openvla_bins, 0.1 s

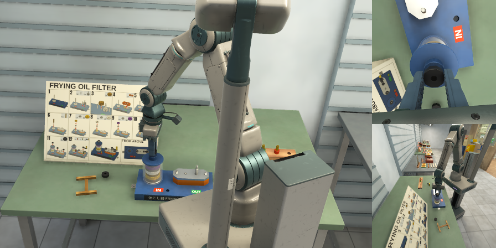R -119 91 1509, -5 84 54, -15 53 -83, 27. Base. Camera 1060, 4 -84 -54

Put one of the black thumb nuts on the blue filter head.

128 128 128 126 165 150 44 128 128 128
